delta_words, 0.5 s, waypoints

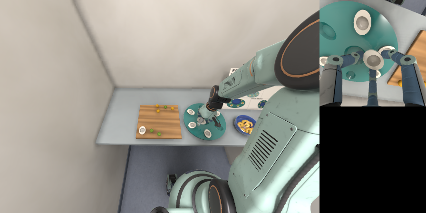R 269 606 324, -1 100 1, -97 -2 25, 43, tips 0 -30 146, 26 14 146, -25 15 146. Base. Head 0 54. Camera 642, 0 81 58, 100 0 0

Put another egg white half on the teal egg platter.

R right 120 down 11 near 15 ccw 4 tipright 1 close 15t500504499i494498498m505498498 B500500500 E499500
